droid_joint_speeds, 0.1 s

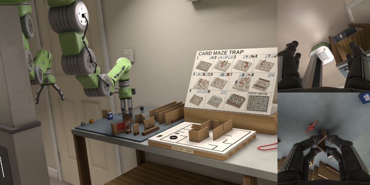R joints -24 9 27 68 132 132 114, 499 -9 55, 0 0 -100, 74 67 0, 0, tips 21 -8 144, 18 7 145, -18 8 145, -18 -10 145. L joints 46 -28 78 60 124 142 -135, 341 468 137, 0 0 -100, 83 -55 0, 126, tips 18 74 147, 18 -74 147, -18 -74 147, -18 74 147. Torso joints 781. Base. Camera -624 -1189 462, 71 68 -18, 68 -73 -10

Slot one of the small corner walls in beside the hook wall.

[0.00, -0.06, 0.26, 0.02, -0.28, 0.40, -0.28, 1.00, 0.000, 0.000, 0.000, 0.000, 0.000, 0.000, 0.000, 0.000, 0.000, 0.000, 0.000, 0.000, 0.00, 0.00, 0.00, 0.00, 0.00, 0.00, 0.00, 0.00, 0.000, 0.000, 0.000, 0.000, 0.000, 0.000, 0.000, 0.000, 0.000, 0.000, 0.000, 0.000, 0.000, 0.000, 0.000, 0.00]
